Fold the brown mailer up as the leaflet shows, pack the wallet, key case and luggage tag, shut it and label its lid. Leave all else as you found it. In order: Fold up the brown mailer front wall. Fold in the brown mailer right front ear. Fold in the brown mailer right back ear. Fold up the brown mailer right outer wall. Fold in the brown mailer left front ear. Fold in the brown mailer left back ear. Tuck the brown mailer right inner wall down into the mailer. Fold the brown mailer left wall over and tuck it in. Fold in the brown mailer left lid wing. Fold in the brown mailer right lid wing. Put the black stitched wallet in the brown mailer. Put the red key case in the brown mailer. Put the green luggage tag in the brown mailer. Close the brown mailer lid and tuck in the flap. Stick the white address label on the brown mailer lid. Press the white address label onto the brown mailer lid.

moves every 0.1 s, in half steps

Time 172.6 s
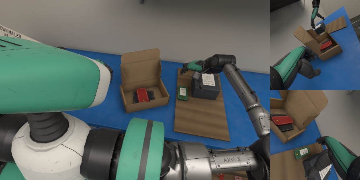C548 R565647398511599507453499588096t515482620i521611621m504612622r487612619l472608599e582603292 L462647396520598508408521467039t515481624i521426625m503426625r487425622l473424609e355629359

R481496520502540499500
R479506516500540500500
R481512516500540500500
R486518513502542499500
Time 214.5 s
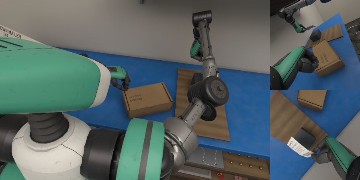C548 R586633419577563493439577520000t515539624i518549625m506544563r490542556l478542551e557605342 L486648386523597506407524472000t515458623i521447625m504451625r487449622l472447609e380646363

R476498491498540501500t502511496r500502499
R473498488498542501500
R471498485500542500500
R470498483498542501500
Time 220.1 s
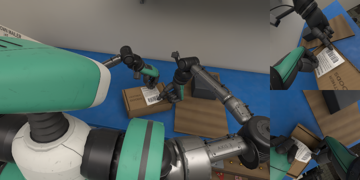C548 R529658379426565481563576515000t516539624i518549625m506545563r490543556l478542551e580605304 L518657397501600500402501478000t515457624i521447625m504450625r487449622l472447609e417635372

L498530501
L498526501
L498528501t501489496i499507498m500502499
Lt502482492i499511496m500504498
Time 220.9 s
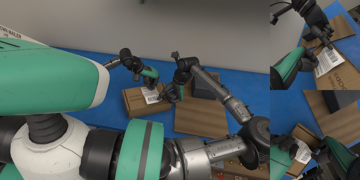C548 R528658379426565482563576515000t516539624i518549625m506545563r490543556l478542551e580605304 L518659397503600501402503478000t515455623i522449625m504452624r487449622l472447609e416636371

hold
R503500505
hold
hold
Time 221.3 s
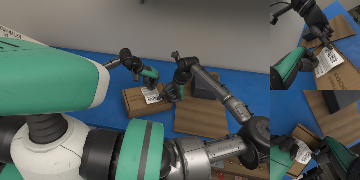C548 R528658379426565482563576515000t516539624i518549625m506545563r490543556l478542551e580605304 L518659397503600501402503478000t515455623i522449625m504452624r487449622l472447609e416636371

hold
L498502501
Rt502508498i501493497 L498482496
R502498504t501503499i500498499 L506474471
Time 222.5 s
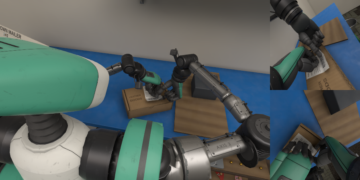C548 R527656380426565482563576515008t515530624i516563624m506543568r490542560l478541554e579605306 L520659388504600501402504479000t514455623i522450625m504452624r487449622l472447609e417638370

R519502489m500500502r500498506l501498505 Lt503482491i498510495m500504498
R527500483i499503500m500500502r500499505l500500503 Lt504481492
R534496482m500500502l500501503 L495534504
R539494480i499499501m500500502r500500502l500500502
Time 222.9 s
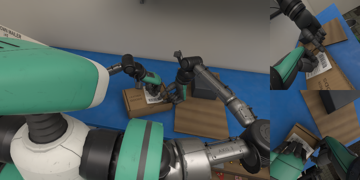C548 R530656377426565482563576515009t515531624i515567624m506544571r490540565l478540558e580604301 L520660388504600501402504479000t514454622i521449624m503452624r487449622l472447609e417638370

R528498480i500497501m500500502
R517502490i500496501m500500502r500500501
Rm500500502
Ri500498500m500500502
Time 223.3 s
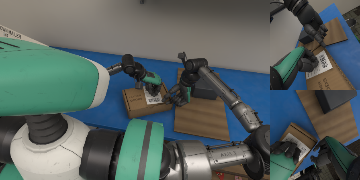C548 R534655374426565482563576515007t515531624i515563626m506543573r490540566l478539559e581604297 L520660388504600501402504479000t514454622i521449624m503452624r487449622l472447609e417638370

Rl501500500
hold
hold
hold
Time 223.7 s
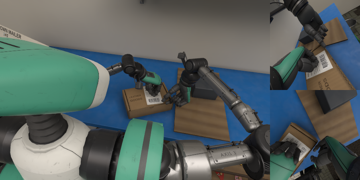C548 R534655374426565482563576515007t515531624i515563625m507543574r490540566l479539559e581604298 L520660388504600501402504479000t514454622i521449624m503452624r487449622l472447609e417638370

hold
hold
R519500489
R539496475t500497500i500503500 L494530505
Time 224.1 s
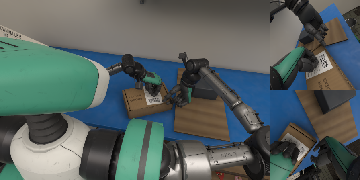C548 R536655372426565482563576515007t515531624i515563625m507543574r490540566l479539559e581604297 L520660388504600501402504479000t514454622i521449624m503452624r487449622l472447609e417638370

R557492476t500491500i500509500 L494506505
R565486488500498500500t500486500i500514500 L497482499
R566480500504490494500t500483500i499517500 L505474469i498512495m501504498
R562474506507482486500t500482500i499517500 L514474439
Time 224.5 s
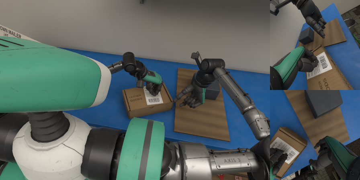C548 R549652370428567480564575519032t515515624i515580626m506543574r490540566l479539559e582603290 L521656384502600500402502478000t514453622i520447625m503451624r487449622l472447609e418637370

R555470514510474480500t500482500i500517500 L512500440i499513495
R551466525511470477500 L507520464
R547464536513470476500 L502534490
R543464540512470474500e497488532 L500536500
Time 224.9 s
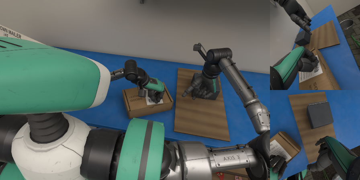C548 R559647374442577474568564535053t515500624i515593626m506543574r490540566l479539559e582602294 L522659377502600500402502478000t514452622i522447625m503451624r487449622l472447609e419639369

R542462542512470474500i500501500e496484530 L499524503t502491497i499509497m501503499
R539462541511470477500 L496518502t501500499i499502499m500500501
R542466542511472477500 L498500501t501502500i500501500m500499501
R540468539511472477500 L496480506i500501500
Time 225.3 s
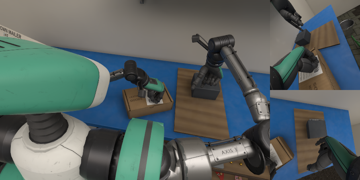C548 R569639384464588471568547557054t515499624i515594626m506543574r490540566l479539559e581600300 L522659378502600500402502478000t514456623i522447626m504451625r487449622l472447609e419639368

R525478526509482485500 L491472533i500501500
L487474557
L486500551
L492518530
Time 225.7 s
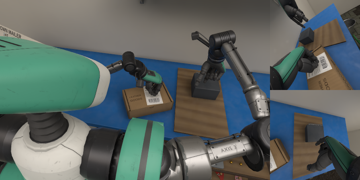C548 R571636386469591471566542562054t515499624i515594626m506543574r490540566l479539559e580599301 L520656386502600500402502478000t514456623i522447626m504450625r487449622l472447609e418636370

L497534512
L500534504
L500524500
L497520499t500499500
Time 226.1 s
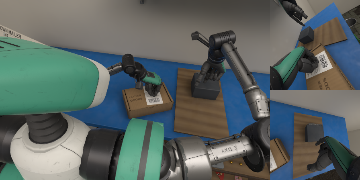C548 R571636385469591471567542562054t515499624i515594626m506543574r490540566l479539559e580599301 L520659387503600501402503478000t514457623i522449625m504451624r487449622l472447609e417638370

L497500499t500499499
L495480504t501496498i500502499m500499500
L492472530t502487495i499507497m500503499
L488474554t503481492i499511495m501505497
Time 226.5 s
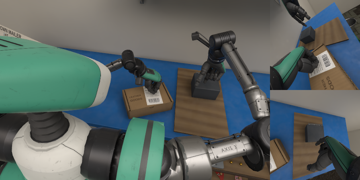C548 R571637386469591471567542561054t515499624i515594626m506543574r490540566l479539559e580599301 L520657389502600500402502478000t514455622i522448625m504451625r487449622l472447609e418636371

L487498552i498511495
L492520530
L497534512
L499534503t503484493i498512494
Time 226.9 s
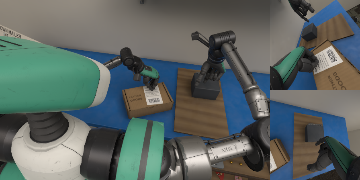C548 R571637386469591471567542561054t515499624i515594626m506543574r490540566l479539559e580599301 L518659397502600500402502478000t514452622i522448625m504451624r487449622l472447609e417636371

L500524500t502492497i499508497m500503499
L497518499t501501500i500502499m499500500e495502503
L498498501t500503501i500500501m499499501
L493472499t500504500m500498501r500499500
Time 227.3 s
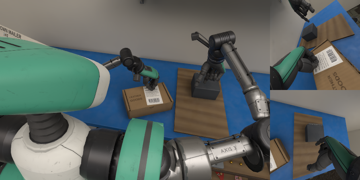C548 R571637386469591471567542561054t515499624i515594626m506543574r490540566l479539559e580599301 L518659397502600500402502478000t514455622i522447626m503450625r487449622l472447609e416635371

L472446493501498497500t500513502i501490502m499489503r499489502l498491502
L444428484502496490500t499533503i502476502m499469503r499473503l497475502
L419436478503494488500t500543501i500461500m500464501r499465500l500463498
L408452476503496488500t501534500i499470499m501468498r501474499l501474497
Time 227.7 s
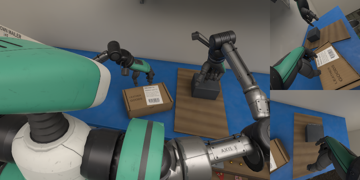C548 R571636386469591471567542561054t515499624i515594626m506543574r490540566l479539559e580599301 L506646394508600502403509476060t514491625i523415628m503417628r486418624l470415610e407635373

L404468474503496488500t501518498i498482497m501483497l503484496
L402478473501496488500r501491498l502492497
L399482472501496488500
L397482473501496488500t500500501
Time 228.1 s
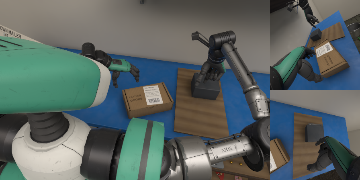C548 R571637386469591471567542561054t515499624i515594626m506543574r490540566l479539559e580599301 L489642390516599505405517473081t515502624i521405626m503406625r487407622l473405607e388641369

L397482473501494488500t500499501i500501500m501500500r500498500
L405482476501494488500
L437488483
hold
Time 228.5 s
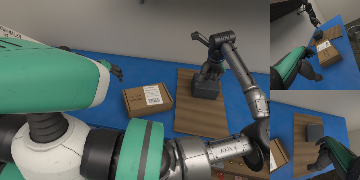C548 R571636386469591471567542561054t515499624i515594626m506543574r490540566l479539559e580599301 L471638385523597507408524470080t515501625i521406625m504406625r487405622l473405607e370643361

hold
hold
hold
hold
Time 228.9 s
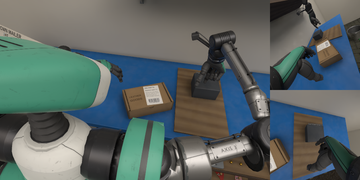C548 R571637386469591471567542561054t515499624i515594626m506543574r490540566l479539559e580599301 L472638385523597507407524470080t515501625i521406625m504406625r487405622l473405607e369643361

hold
hold
L500500500
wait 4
R498498496
hold
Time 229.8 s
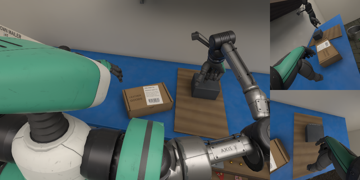C548 R571637386469591471567542561054t515499624i515594626m506543574r490540566l479539559e580599301 L472638385523597507407524470080t515501625i521406625m504406625r487405622l473405607e369643361

hold
hold
R458504504503500497500
R415508506504500494500
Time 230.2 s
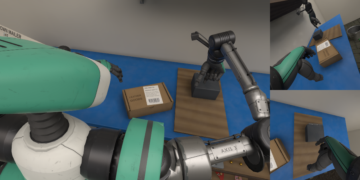C548 R571637385469591471567542561054t515499624i515594626m506543574r490540566l479539559e580599301 L472639385523597507407524470080t515501625i521406625m504406625r487405622l473405607e369643361

R389510507506500493500
R390510509506500493500e494498529
R390512509506500495500e491496537
R390512509506500495500e486494546
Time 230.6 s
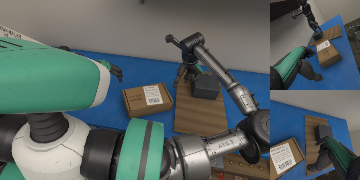C548 R547639387474594476569535563054t515499624i515594626m506543574r490540566l479539559e579599307 L471639385523597507407524470080t515501625i521406625m504406625r487405622l473405607e369643361

R391512508506500495500
R392512510506500493500
R394522509506500493500
R397532510506500493500
